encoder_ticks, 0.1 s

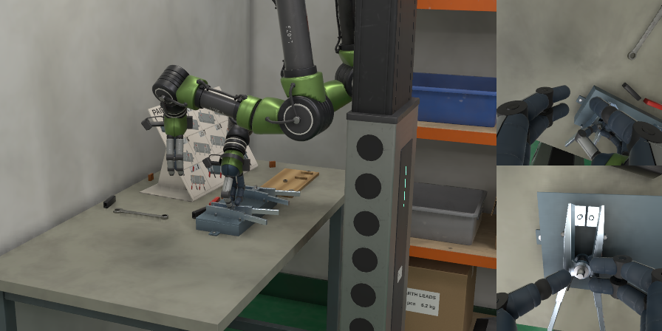R joints -38 -17 96 46 -62 103, 273 33 859, -1 11 -99, 14 -98 -11, 17, tips 0 -17 129, 12 19 130, -12 16 130. L joints -2 -18 121 36 -84 118, 373 147 988, 0 0 -100, 40 -92 0, 22, tips 0 21 146, 12 -19 147, -12 -19 146. Torso joints 798. Base. Camera -558 1832 1549, 38 -88 -28, -92 -40 0
1619,1860,3145,2568,1347,3222,17,0,-17,129,12,19,130,-12,16,130,2027,1845,3422,2455,1089,3385,22,0,21,146,12,-19,147,-12,-19,146,798,0,0,2048

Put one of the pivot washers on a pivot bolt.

1619,1857,3156,2566,1338,3226,20,0,-17,129,12,21,131,-12,18,131,2027,1845,3422,2455,1089,3385,22,0,21,146,12,-19,146,-12,-19,147,798,0,0,2048
